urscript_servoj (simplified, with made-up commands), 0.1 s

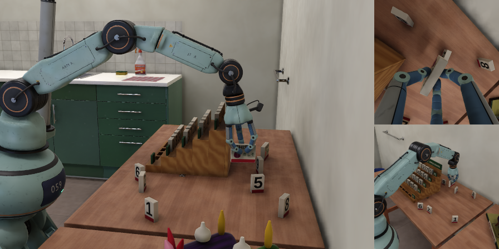R joints -6 46 59 0 56 87, 676 81 960, 19 4 -98, 16 -99 -1, 16, tips 0 -22 147, 11 7 146, -12 7 146. Torso joints 274. Base. Camera 716 -1131 1333, -18 96 -24, 98 18 0
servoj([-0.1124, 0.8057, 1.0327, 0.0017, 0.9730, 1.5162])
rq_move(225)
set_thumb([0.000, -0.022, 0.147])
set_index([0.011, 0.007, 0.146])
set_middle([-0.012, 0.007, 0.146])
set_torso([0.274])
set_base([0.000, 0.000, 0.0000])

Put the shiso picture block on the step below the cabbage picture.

servoj([-0.1270, 0.6458, 1.2519, 0.0149, 0.9252, 1.3919])
rq_move(252)
set_thumb([0.000, -0.016, 0.145])
set_index([0.008, 0.004, 0.144])
set_middle([-0.008, 0.003, 0.144])
